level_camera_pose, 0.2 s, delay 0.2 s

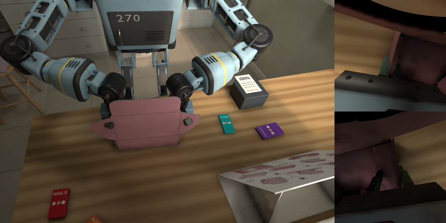R -151 642 451, 0 100 0, -99 0 -13, 46. L 56 656 474, 1 100 -1, -99 1 -13, 9. Base. Camera 683, 3 77 64, 100 -3 0
R462660363500600500401500487046 L514664368501600499401501487009 B500500500

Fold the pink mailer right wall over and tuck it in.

R460662362500600500401500487023 L514664369501600500401501487000
